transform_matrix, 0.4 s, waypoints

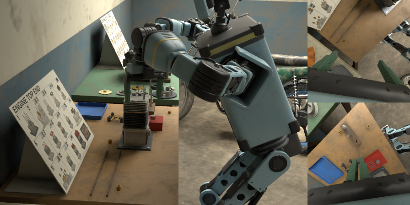R 403 -334 236, 0 1 -100, -90 45 0, 7. L 389 332 315, 0 0 -100, -86 -51 0, 110. Base. Camera 292 1693 760, 4 -95 -32, -100 -6 3
right matrix: -0.445 -0.895 0.004 0.403 -0.895 0.445 0.011 -0.334 -0.011 0.001 -1.000 0.236; gripper: 0.007
left matrix: 0.514 -0.857 0.000 0.389 -0.857 -0.514 0.000 0.332 0.001 0.000 -1.000 0.315; gripper: 0.110
base: 0.000 0.000 0.000

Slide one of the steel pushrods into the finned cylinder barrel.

right matrix: -0.280 -0.960 0.003 0.423 -0.960 0.280 0.005 -0.194 -0.006 -0.001 -1.000 0.317; gripper: 0.000
left matrix: 0.515 -0.857 0.001 0.389 -0.857 -0.515 -0.001 0.332 0.001 0.000 -1.000 0.315
